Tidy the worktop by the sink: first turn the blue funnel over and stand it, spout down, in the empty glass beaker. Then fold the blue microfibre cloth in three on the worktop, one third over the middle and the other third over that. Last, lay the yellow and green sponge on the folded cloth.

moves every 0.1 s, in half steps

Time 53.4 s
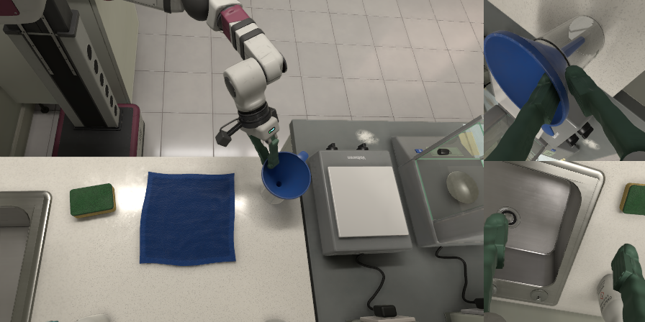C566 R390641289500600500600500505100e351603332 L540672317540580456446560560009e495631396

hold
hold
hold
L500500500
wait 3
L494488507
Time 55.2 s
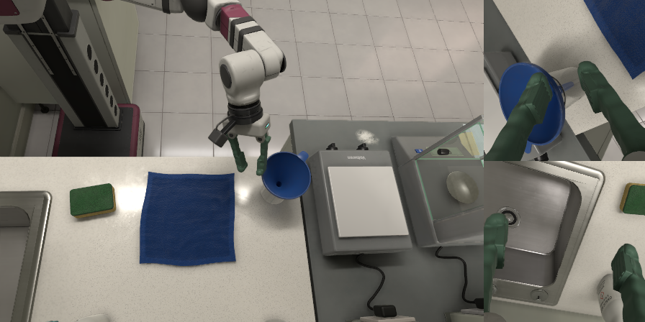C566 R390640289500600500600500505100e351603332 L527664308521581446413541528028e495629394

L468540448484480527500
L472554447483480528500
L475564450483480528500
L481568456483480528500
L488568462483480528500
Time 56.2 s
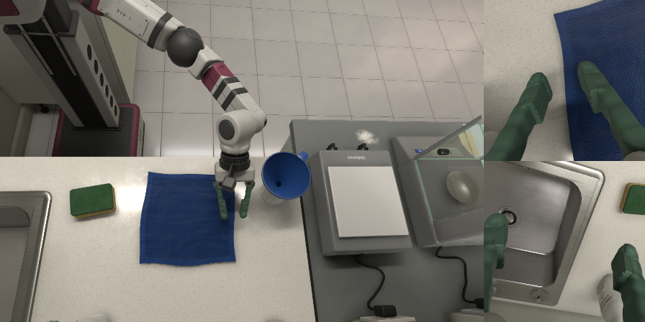C566 R390641289500600500600500505100e351603332 L520690290506571430400500491028e487652380

hold
L500500500
hold
hold
L500506500
L500516500
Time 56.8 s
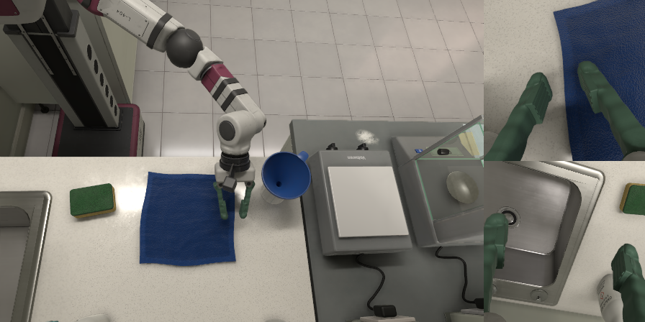C566 R390641289500600500600500505100e351603332 L520691290506571430400500491028e486652380

L500526500
L501530502499500498500
L501528502
L502522499
L500514500
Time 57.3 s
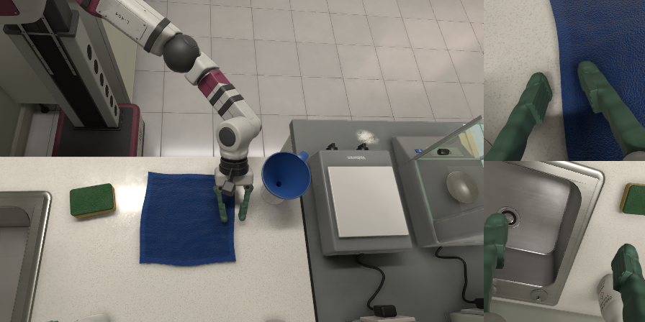C566 R390641289500600500600500505100e351603332 L521698290506570429400500491028e484655378

L498508501
hold
hold
L500506500500500500472
hold
hold
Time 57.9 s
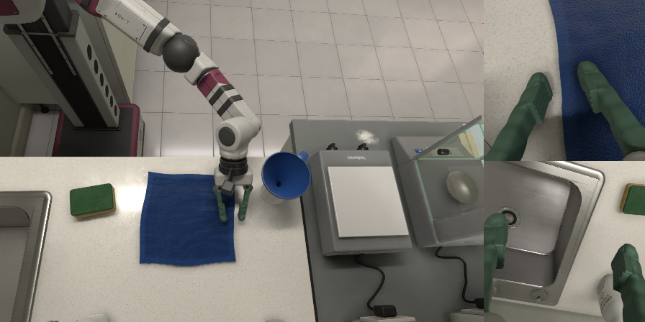C566 R389640289500600500600500505100e351603332 L520698290506570429400500491028e484656379

hold
L503506501
hold
hold
hold
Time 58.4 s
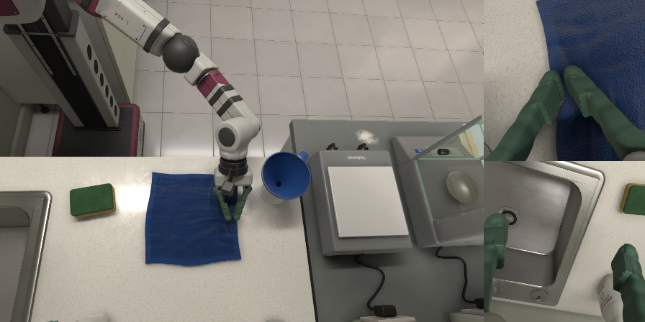C566 R389640289500600500600500505100e351603332 L520698290506570429400500491003e484656378

hold
hold
hold
hold
L500500500502502495500
L500498500503504486500
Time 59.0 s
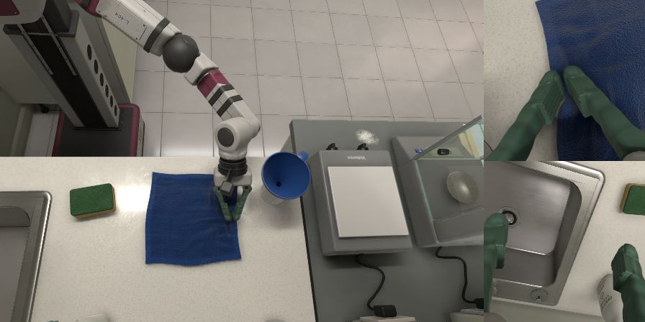C566 R389640289500600500600500505100e351603332 L520698290508570429400503492002e484656379

L498492501502506478500
L496488500502510470500
L494488500504512464500
L494486500504512464500
L494488500504512464500
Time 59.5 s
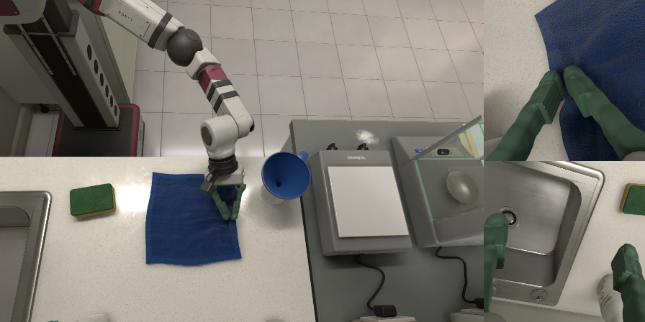C566 R390640289500600500600500506100e351603332 L519695290522568430406533502002e486656384

L494490500506512464500
L494492500508512463500
L494492500508512465500
L494492500506512466500
L491492499506514466500
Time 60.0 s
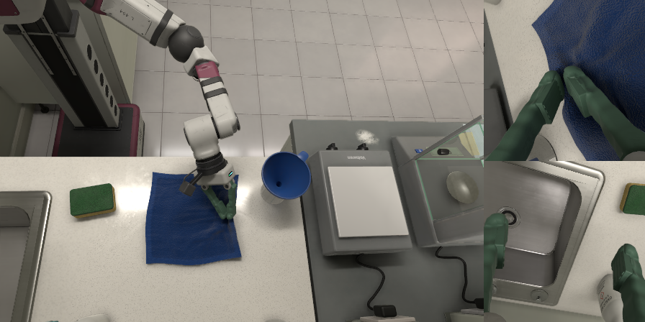C566 R390641289500600500600500505100e351603332 L518693290537562431423562515002e487656387

L489494500508514465500
L488494502511512466500
L487494500511512466500
L485494499511514466500
L478494499512514470500
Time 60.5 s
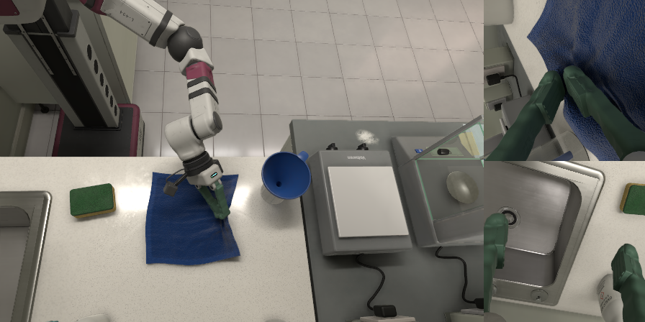C566 R390641289500600500600500505100e351603332 L514692290547555431450581530002e486658388

L470496500512514474500
L461496499507508485500
L457496499
L457498499496494508500
L459500498489488517500
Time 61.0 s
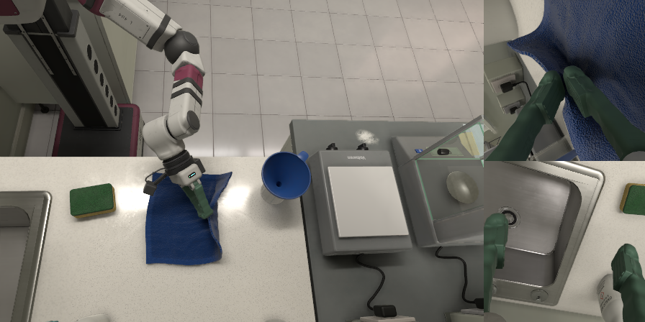C566 R390641289500600500600500505100e351603332 L503691290549554431455583533002e484662388

L467502497486484525500
L476506498483482530500
L484508497484482532500
L489510500487484533500
L487508500488486532500
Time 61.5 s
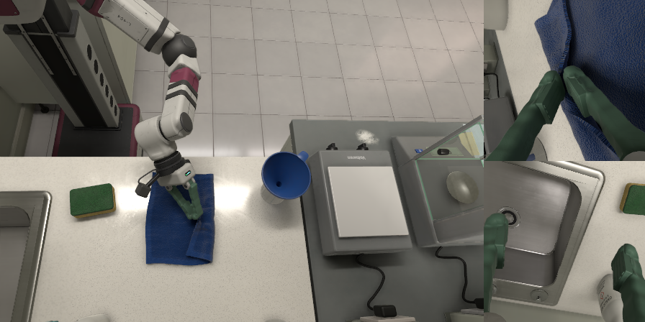C566 R390641289500600500600500505100e351603332 L498693289544557431429570513002e482664387

L487508499490486529500
L489506500492490524500
L494504500495494517500
L497502499496496508500
hold
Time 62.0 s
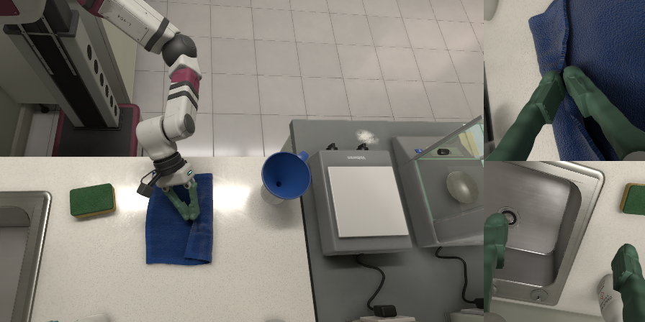C566 R390641289500600500600500505100e351603332 L496694289540560431418558503002e482664387

L498500501500500500500
hold
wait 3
L500498500500500500516
hold
L500500500
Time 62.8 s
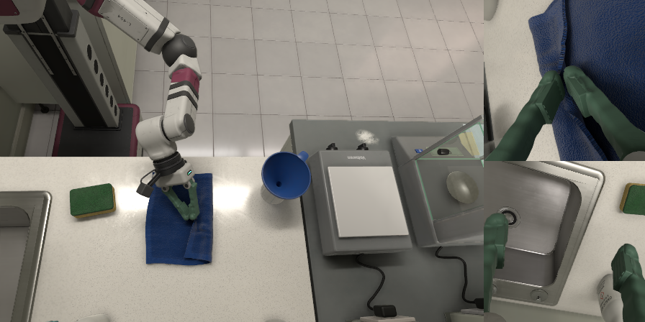C566 R390641289500600500600500505100e351603332 L496694289540560431418558504004e482664387

L500500500
hold
hold
L498498501500500500510
L496490500500500506500
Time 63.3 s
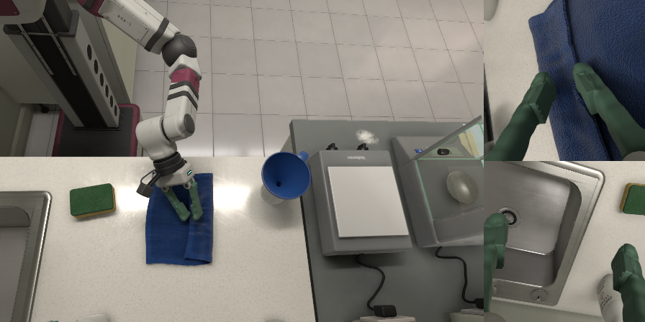C566 R390641289500600500600500505100e351603332 L496694289540560431418558504019e482664387

L490482502499500513500
L477474502498498522500
L461470504498496529500
L446474503499496532500
L437486502498496535500
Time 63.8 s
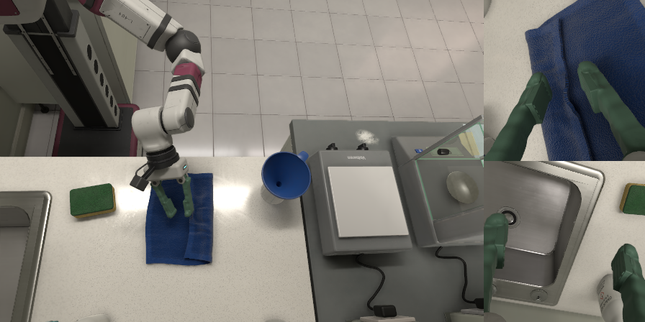C566 R390641289500600500600500505100e351603332 L487688290527567431408539501028e485660386

L433496504499496537500
L435504503499496537500
L444512504498498535500
L458516503497498531500
L475514501498498522500
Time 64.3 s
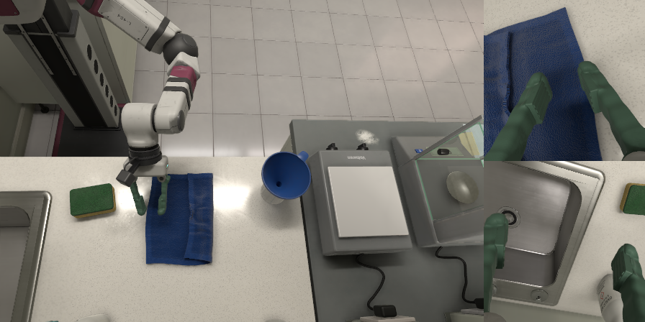C566 R389641289500600500600500505100e351603332 L473689290509571430401510497028e483662386

L487510500499498515500
L494506502
hold
hold
L500500500
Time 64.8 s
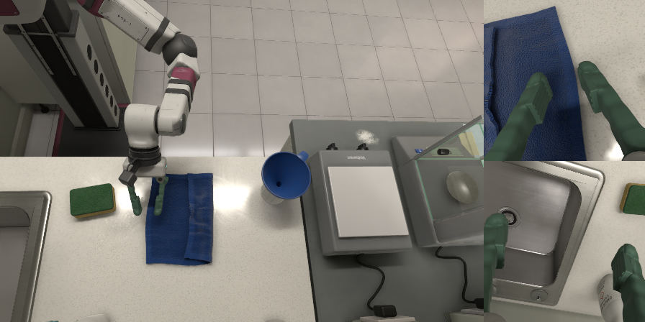C566 R390641289500600500600500505100e351603332 L470691291503571430400500496028e483663386

L499508498
L497516499
L497526499
L497530499
L497528499
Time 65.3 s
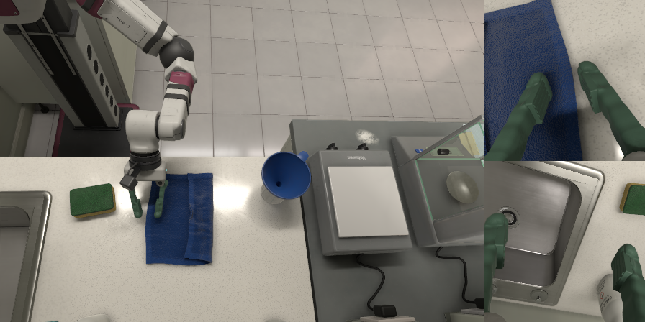C566 R390641289500600500600500505100e351603332 L470697290503571430400500496028e480667387

L498522501
L498514501
L498510501
L500510500
L502510499503500501472
hold
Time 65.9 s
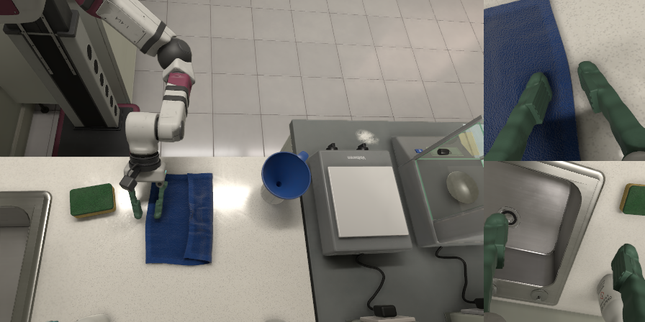C566 R389640290500600500600500505100e351603332 L469698290504570429400501496028e479668387

L500510500501500504500
hold
hold
hold
hold
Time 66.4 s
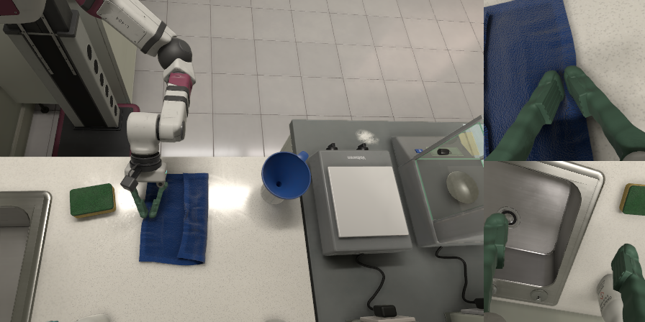C566 R390640290500600500600500505100e351603332 L469699290503570429400501497003e479669387

hold
hold
hold
hold
hold
L500504500503498508500
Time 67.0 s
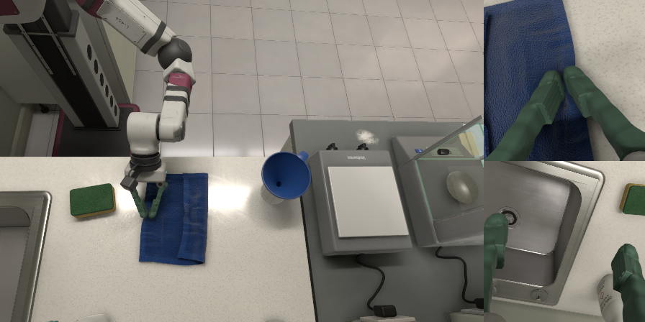C566 R389640290500600500600500505100e351603332 L469699290502570429400500496002e479669387

L502502499501496515500
L504496499500492523500
L504490500499490532500
L504486500501490536500
L504486500501488536500
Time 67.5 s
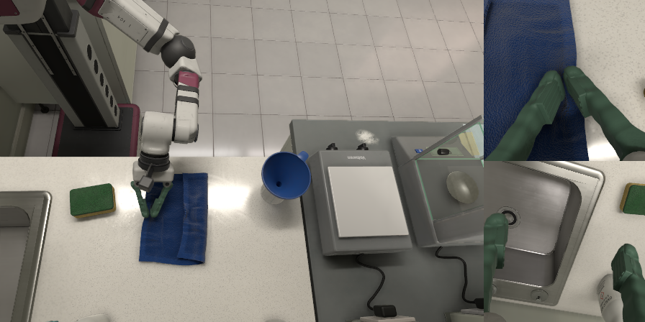C566 R390641289500600500600500505100e351603332 L470696290489570429404474488002e481666388

L504486500501488536500
L504490500501488538500
L504492500501488538500
L504494500501488536500
L506494500502488535500
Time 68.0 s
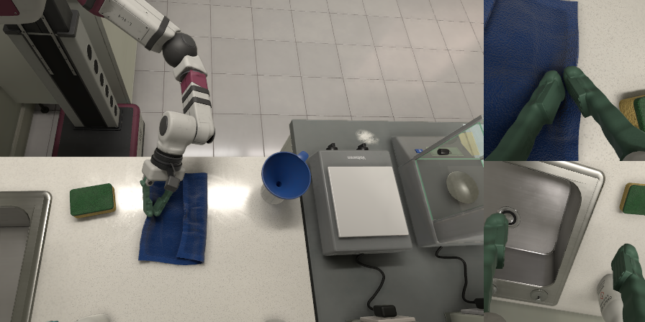C566 R390640289500600500600500505100e351603332 L472694290474565428421443477002e482665389

L507494502503488537500
L509494501505488537500
L509494501504488535500
L511494500506486534500
L513496501508486533500
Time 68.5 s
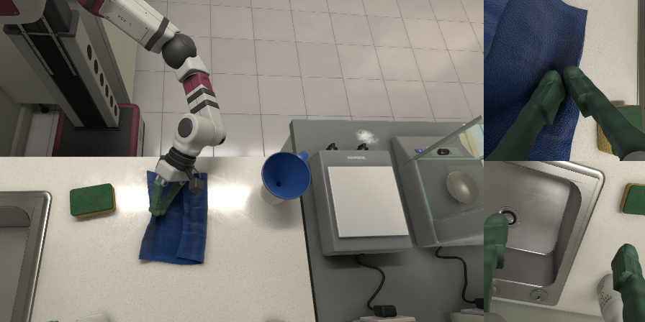C566 R390640289500600500600500505100e351603332 L475692291462557428448422466002e482665388

L520494501507486531500
L529494502508486527500
L537496503506492517500
L544498503502498506500
L548498502495506491500
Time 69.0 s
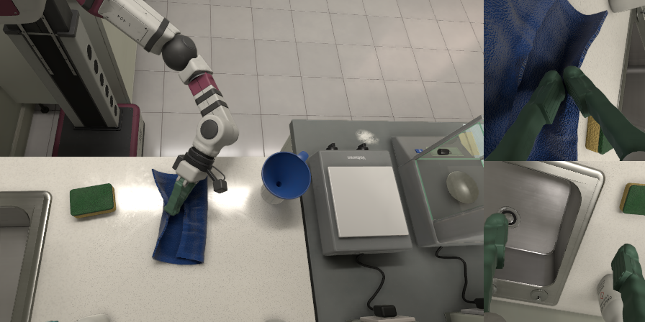C566 R390640289500600500600500505100e351603332 L484691291457554427463416459002e482663386

L549498501489512481500
L549500501488516474500
L549502501489516470500
L549502501490516467500
L546504502490514467500
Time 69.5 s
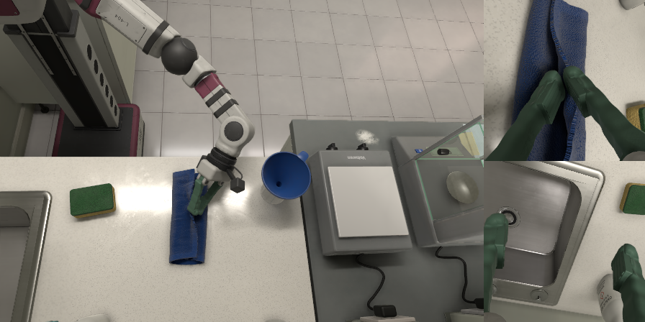C566 R390641289500600500600500505100e351603332 L498691292461557428438426476002e483658379

L535504502492514467500
L524502502493512469500
L515502501495510474500
L507502502496506482500
L503500501499502492500
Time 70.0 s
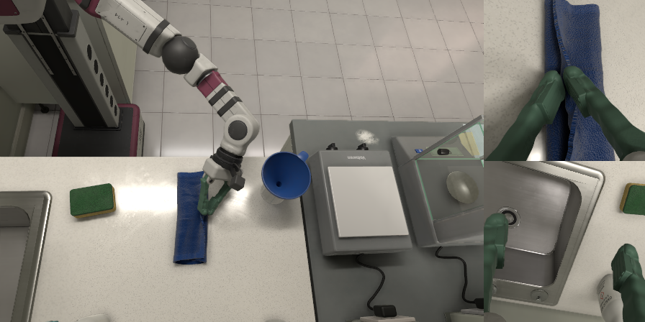C566 R390641289500600500600500505100e351603332 L503692292468561428421441485002e484656378

L500500500
hold
hold
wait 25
L500500500500502500516
hold
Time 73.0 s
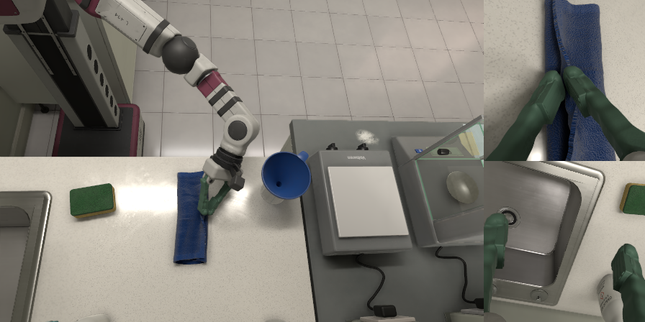C566 R390641289500600500600500505100e351603332 L503692292467561428421441486002e484656378

hold
hold
hold
hold
L500498500
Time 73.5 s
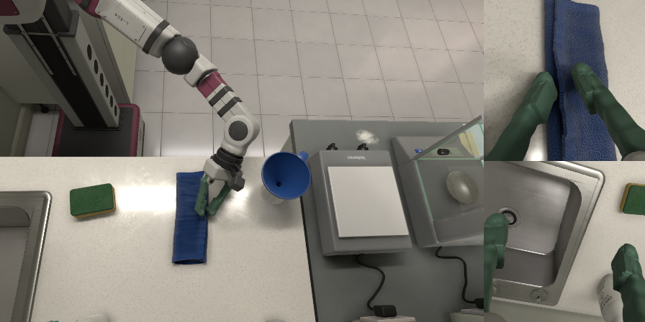C566 R390641289500600500600500505100e351603332 L503692292467561428421441486018e484656377

L503486501499500498500
L504474500499504498540
L501468502496512495540
L492466503495522491540
L478470504495530487540
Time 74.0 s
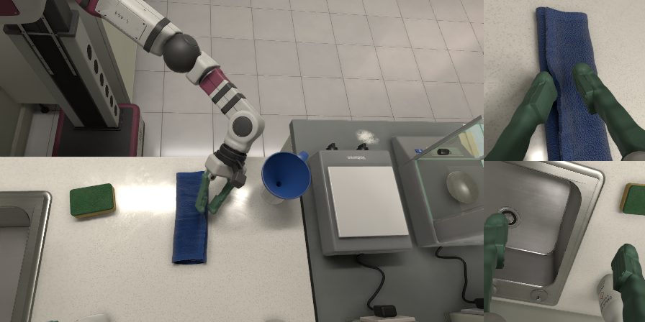C566 R390640289500600500600500505100e351603332 L503686292463561430417444494020e485653376

L467476502494534485540
L455482504493536486540
L446484505493536486540
L439488508494534485540
L433490508493534486500
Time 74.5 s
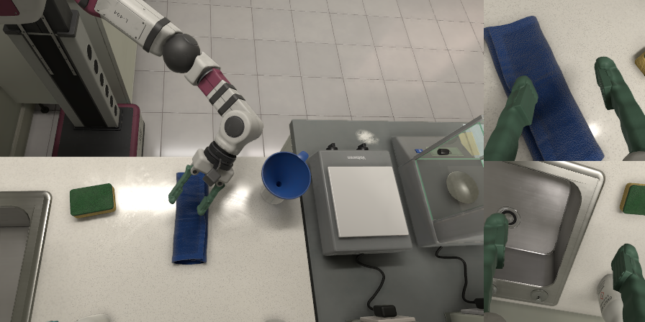C566 R390641289500600500600500505100e351603332 L490681293451563440413457525062e485652376

L426492508493536486500
L422494508493536486500
L419496506493536486500
L417500507495536487500
L416500510495534487500
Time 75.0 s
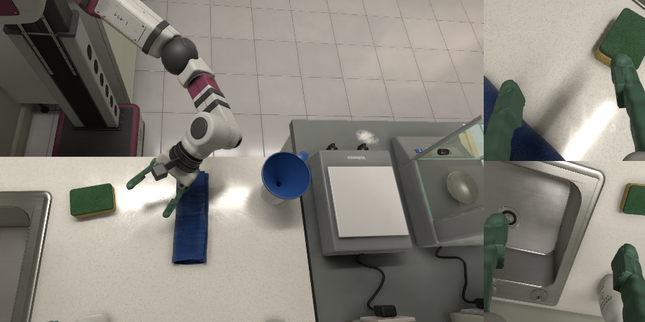C566 R390641289500600500600500505100e351603332 L469680295442567454422472556084e483656376

L418502509493534486500
L422504508493536486500
L424506507493536488500
L430508507495534487500
L436510507494534485500
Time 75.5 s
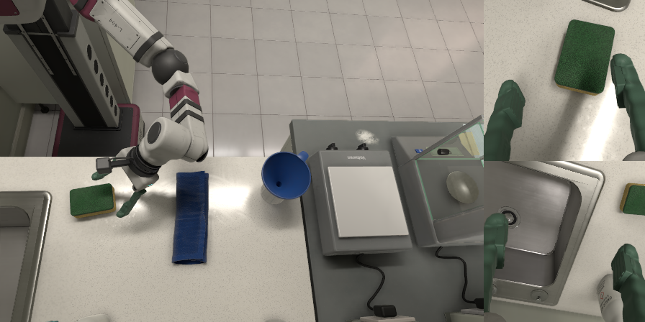C566 R390641289500600500600500505100e351603332 L448682297439573469442486580084e477661370

L445510506493536486500
L453512505493536486500
L463514505494534485500
L472514504495534487500
L482512504496528489500
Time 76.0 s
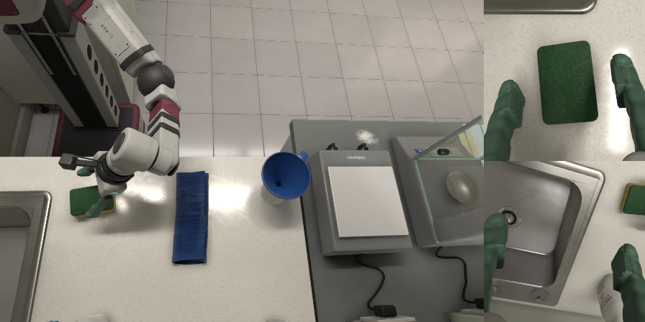C566 R390641289500600500600500505100e351603332 L436685299442580484470498595084e470664362

L492508503497518492500
L496506501499510496500
hold
hold
hold
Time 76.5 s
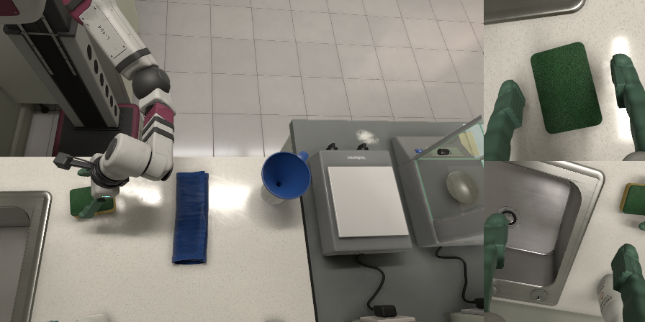C566 R390641289500600500600500505100e351603332 L435687299444582488479500598084e468664361

L502512499500498500495
L501526497
L499540498500498500500
L499546498
L499536498
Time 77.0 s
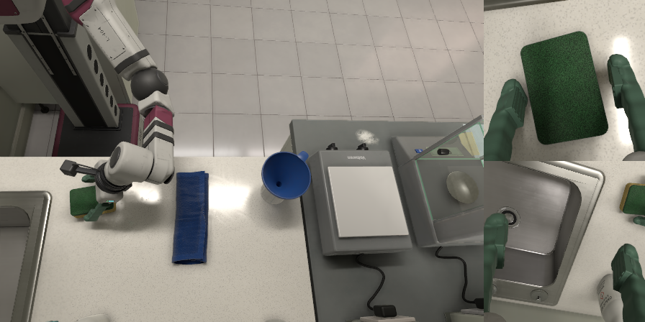C566 R390641289500600500600500505100e351603332 L435695298444582487478500597079e466667362

L502522499
L500510500
hold
hold
L500500500500498500466
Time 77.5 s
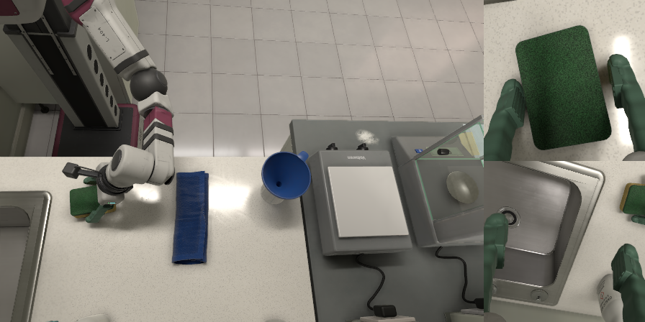C566 R390641289500600500600500505100e351603332 L435698298444582487477500597079e466668363

hold
hold
hold
hold
hold
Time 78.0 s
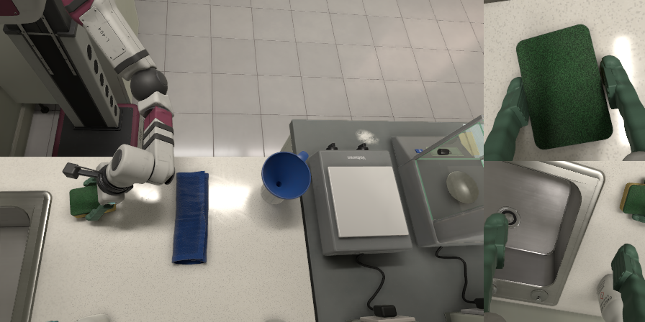C566 R390641289500600500600500505100e351603332 L435698298444582487477500597063e466668363

hold
hold
hold
hold
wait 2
L504488500500496500500
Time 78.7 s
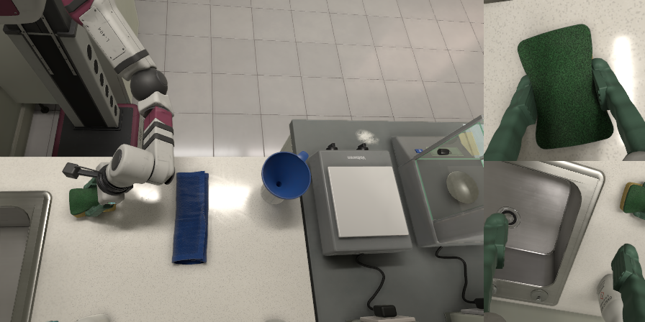C566 R390641289500600500600500505100e351603332 L435698298444582487477500597047e466668363

L510474498500490500500
L520462497500482500500
L532454494500474500500
L545458494500466500500
L553464493498462501500
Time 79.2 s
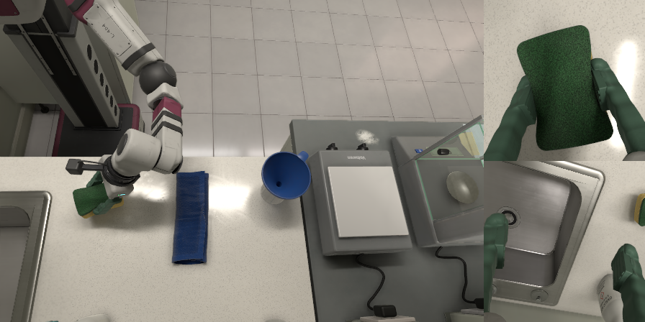C566 R389641289500600500600500505100e351603332 L442688297448582476458500591047e472663366

L561472492498462501500
L569478489500462500500
L575484489500462500500
L578488490500462500500
L579494490500462500500
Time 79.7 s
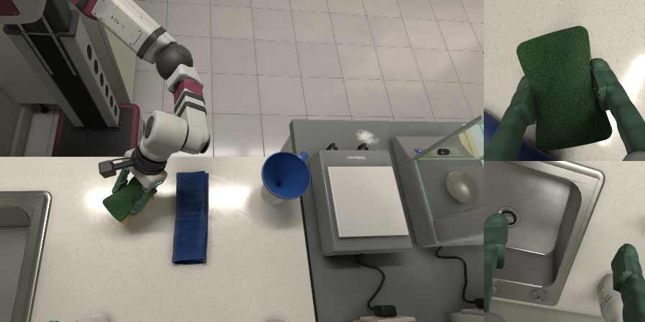C566 R390641289500600500600500505100e351603332 L461682294460582459428500570047e481656373

L581496489499460498500
L579500490499460498500
L576504491500462500500
L571508491500462500500
L565512491499462498500
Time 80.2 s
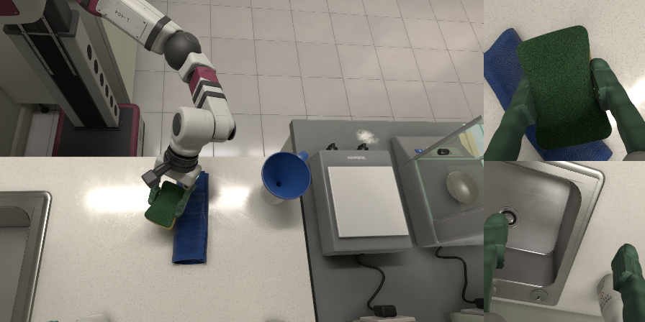C566 R390640289500600500600500505100e351603332 L483683292477582447408499539047e486652377

L557514494499462498500
L547516495499462498500
L537520497499462498500
L525522497498466501500
L514524497498476501500
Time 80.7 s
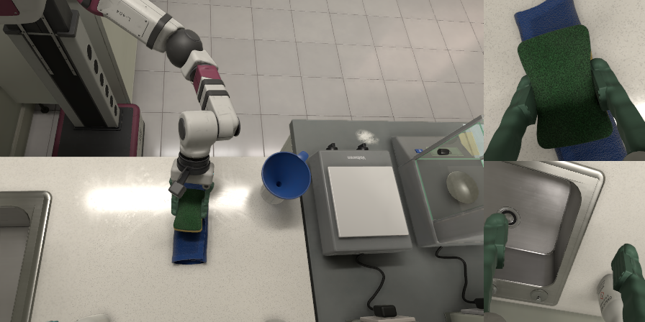C566 R390641289500600500600500505100e351603332 L495688290497582442400500505047e486653380

L506526500499486498500
L502522499
L500514500500498500526
L498506501
hold
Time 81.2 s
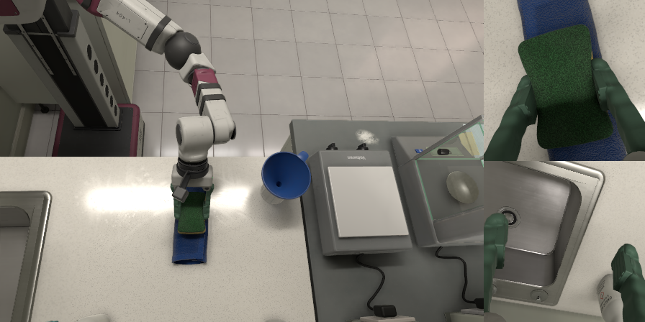C566 R390641289500600500600500505100e351603332 L495693290501582442400500498047e485655380

hold
L500500500
hold
hold
hold
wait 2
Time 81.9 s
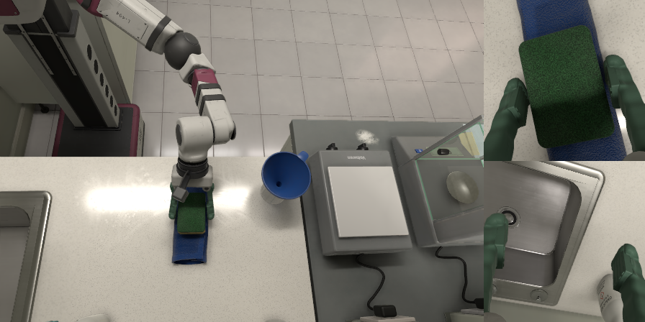C566 R390641289500600500600500505100e351603332 L495693290501582442400500498073e485655380

L499480503500500500527
L498458507
L494434517
L483418530
L471420547
